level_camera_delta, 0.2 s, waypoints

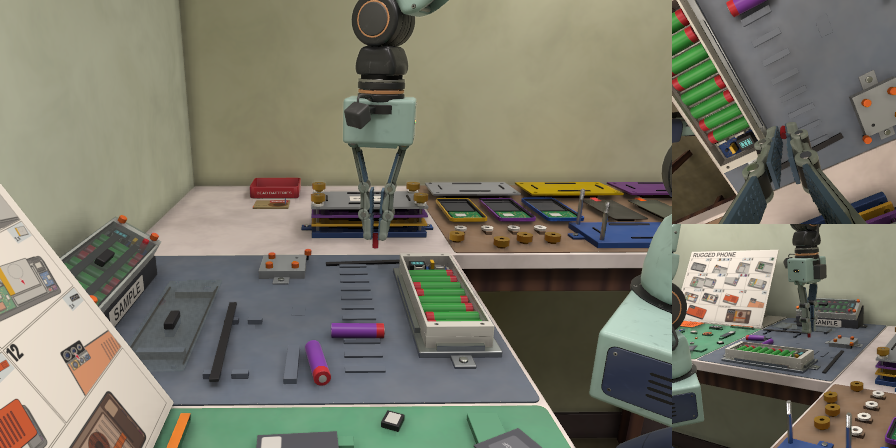R 59 232 735, -1 100 0, -98 -1 18, 8. Base. Camera 1146, 0 30 95, 100 0 0

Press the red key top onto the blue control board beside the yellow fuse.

R553499503500489499492 B500500500
